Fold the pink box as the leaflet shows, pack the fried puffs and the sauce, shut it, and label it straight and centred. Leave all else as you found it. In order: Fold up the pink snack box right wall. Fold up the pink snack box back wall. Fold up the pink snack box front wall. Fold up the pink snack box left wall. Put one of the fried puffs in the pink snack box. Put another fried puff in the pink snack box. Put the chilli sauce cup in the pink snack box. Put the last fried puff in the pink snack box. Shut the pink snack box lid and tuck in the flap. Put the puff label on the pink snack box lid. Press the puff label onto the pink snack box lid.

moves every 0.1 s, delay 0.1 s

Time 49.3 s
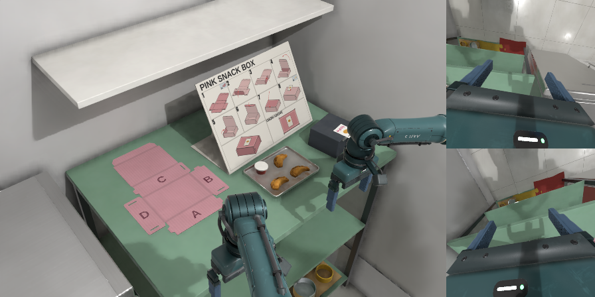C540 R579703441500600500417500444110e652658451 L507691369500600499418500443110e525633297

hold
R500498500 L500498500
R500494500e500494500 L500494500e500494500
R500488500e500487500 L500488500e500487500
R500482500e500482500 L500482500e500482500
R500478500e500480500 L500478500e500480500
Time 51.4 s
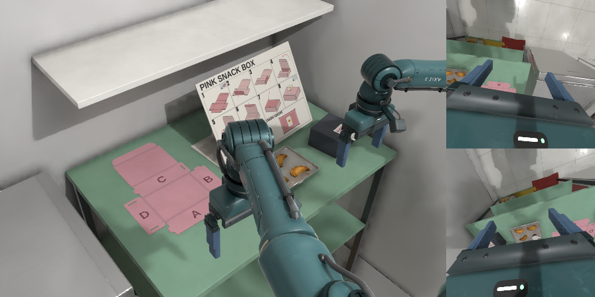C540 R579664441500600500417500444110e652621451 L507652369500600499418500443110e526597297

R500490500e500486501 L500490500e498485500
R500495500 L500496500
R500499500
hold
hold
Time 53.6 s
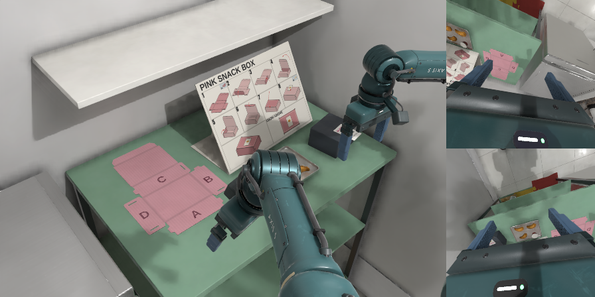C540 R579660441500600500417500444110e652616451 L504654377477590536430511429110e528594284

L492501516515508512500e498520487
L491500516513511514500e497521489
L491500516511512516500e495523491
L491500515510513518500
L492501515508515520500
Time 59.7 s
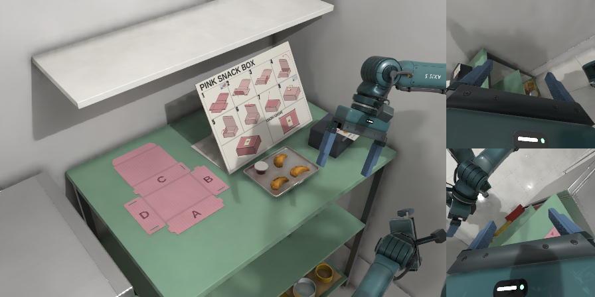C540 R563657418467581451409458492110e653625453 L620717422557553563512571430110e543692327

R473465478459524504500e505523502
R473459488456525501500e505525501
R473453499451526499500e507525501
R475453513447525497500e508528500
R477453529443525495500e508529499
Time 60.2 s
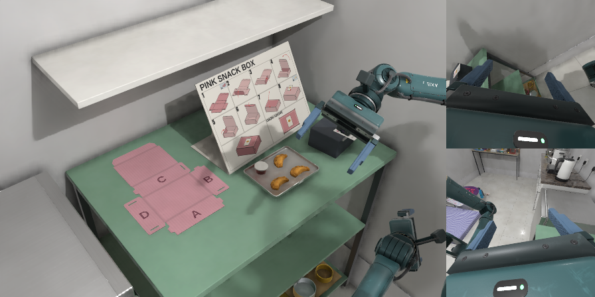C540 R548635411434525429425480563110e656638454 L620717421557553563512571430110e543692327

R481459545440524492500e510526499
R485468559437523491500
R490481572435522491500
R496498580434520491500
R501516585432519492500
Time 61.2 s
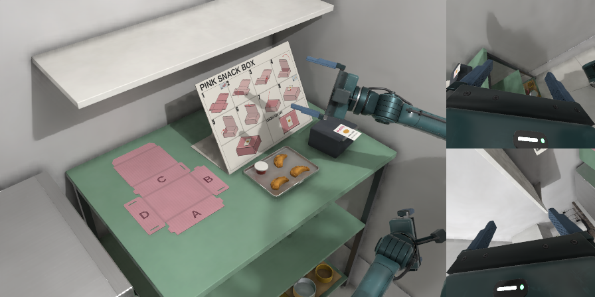C540 R548644484408490537472582451110e668667448 L620717422557553563512571430110e543692327

R535583531443520493500e513518491
R535573520452520492500e508514492
R532556515464520490500e502507495
R531544512472519488500
R530536507477518488500
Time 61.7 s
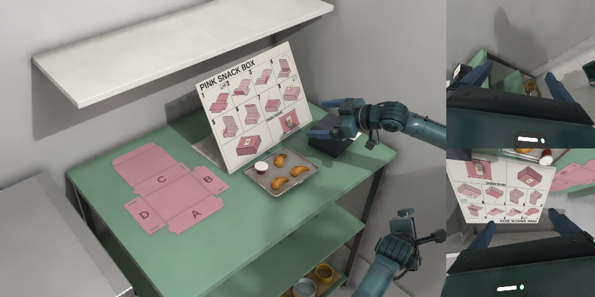C540 R567682498429545554449521416110e674675444 L620717422557553563512571430110e543692327

R530531503479517488500
R529527500481515489500
R528523497483514490500
R527521495485513490500
R523517494487512491500
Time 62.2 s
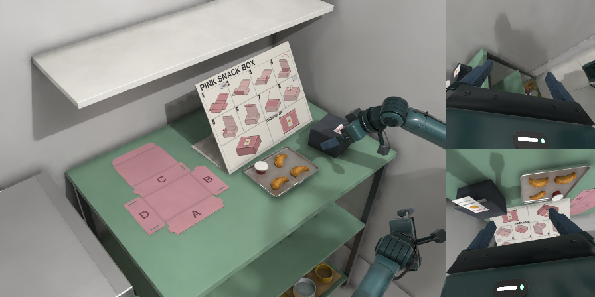C540 R583697498457576548428503431110e673676443 L620717422557553563512571430110e543692327

R521513494488510492500
R518510493490509494500
R515508494492507495500
R512506495494505495500
R508504497496504496500
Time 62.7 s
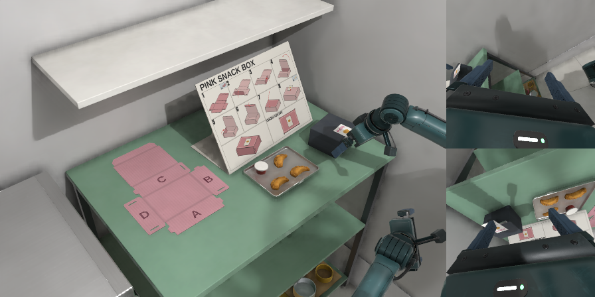C540 R593704494474589538417500444110e673676443 L620717422557553563512571430110e543692327

R504502498497503498500
R502501499
hold
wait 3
B501502500
B502505501
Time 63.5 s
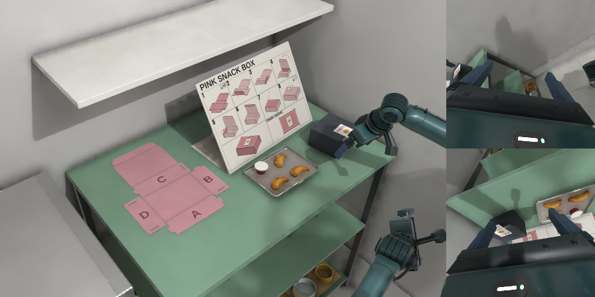C540 R595705493478591536415500447110e672676443 L620717422557553563512571430110e543692327

B503508501
B504511502
B505514502
B507517502
B508520502
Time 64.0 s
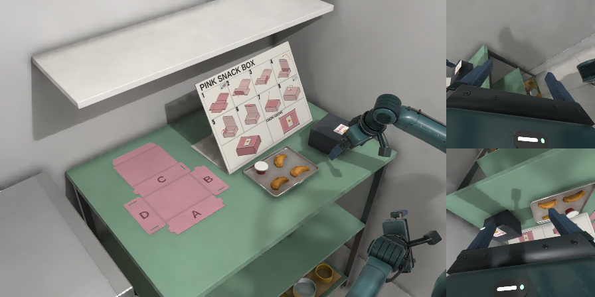C540 R590705492477591536416500446110e667676442 L615717420556553563512571430110e538692326

B508522503
B509524504
B510526504
B511529504
B512531504
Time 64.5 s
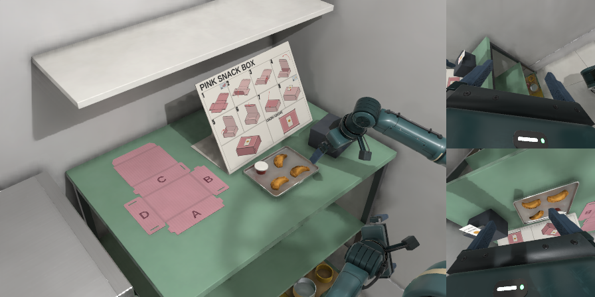C540 R575705488477591535416500445110e652676439 L601717417556553564513571430110e525692321

B513533504
B513533505
B513535505
B514537505
B514538505
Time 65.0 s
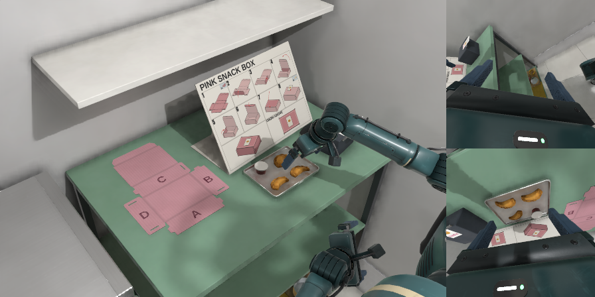C540 R553705482476591535417500444110e632676435 L581717411554553565514571431110e507692314

B514538505
B515538505
B515539506
B515540506
B515539505
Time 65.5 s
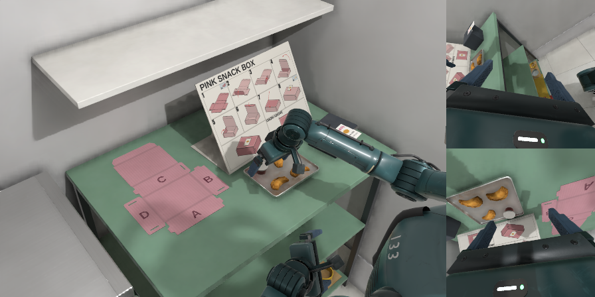C540 R528705475476591534418500442110e608676429 L557717405553553566516571431110e485692306

B515538505
B514538505
B514537505
B514536505
B513535505
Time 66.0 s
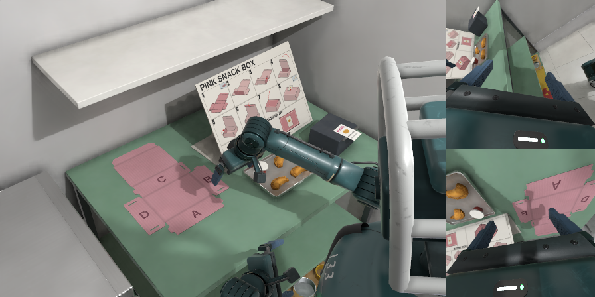C540 R503705467475591534420500440110e584676423 L534717397552553567517571431110e464692298

R500500500 B512533505
B512531504
B512530504
B511528504
B510526504
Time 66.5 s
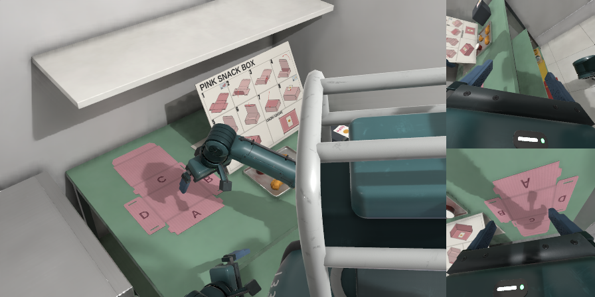C540 R482705460474591533421500439110e564676417 L514717391551553568518571432110e446692290

B508523503
B507520503
B507518502
B507516502
B505512502
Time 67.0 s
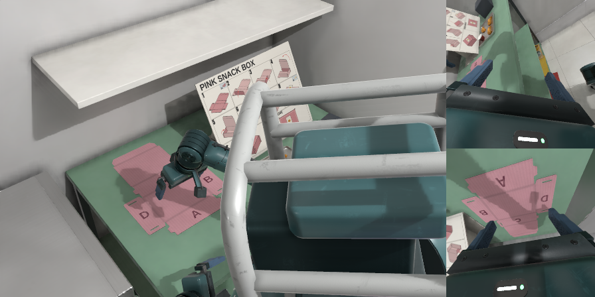C540 R468705455474591533421500438110e550676413 L501717386550553569519571432110e434692284

B503509502
B502507501
hold
B501501500
hold
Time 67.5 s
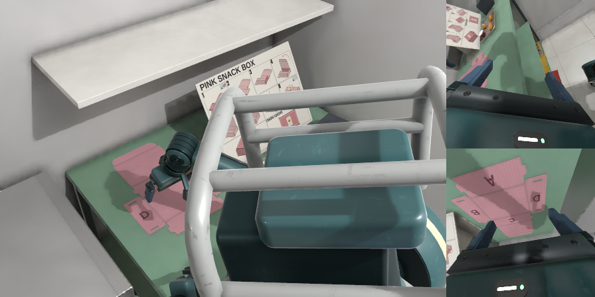C540 R462705453474591533422500438110e545676411 L495717384549553569519571432110e429692282

hold
hold
R504511510500500500494 L502501501500500500460
R507522521 L504502503500499500460
R509526525 L505503504500499500460
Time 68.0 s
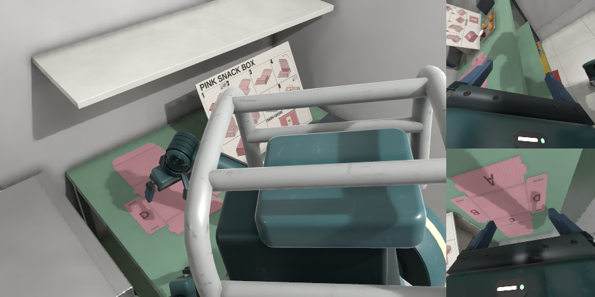C540 R463706454474591533422500438106e545676411 L495717384549553569519571432107e429692282

R509525525 L505503504500499500460
R509525524 L505503503500499500461
R509525523 L505502503
R509525524 L505502503
R508523522500499501500 L505503503500499500500
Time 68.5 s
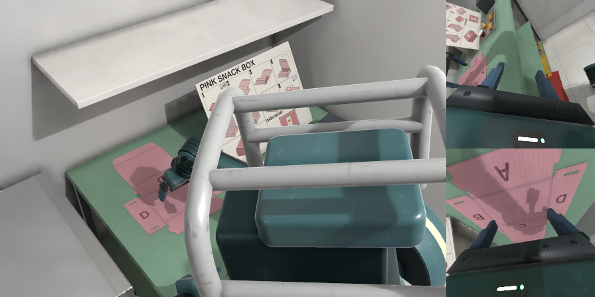C540 R468720468474591533422500438104e546676411 L498718386548553570521571432062e433694284

R505514514
R501504505501500500500
hold
hold
hold
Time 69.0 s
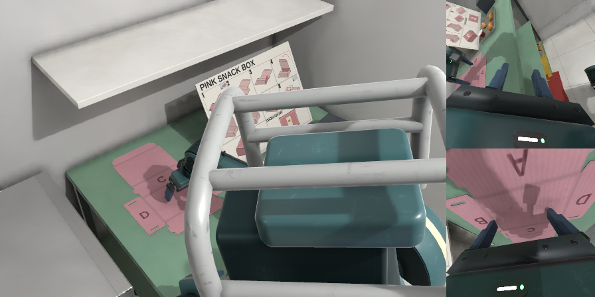C540 R471727474473591533422500437104e545676411 L500719387548553570521571433050e434695284

R500501499
R499508498500501500500
R497514498500502500500
R498513498
R499508499
hold
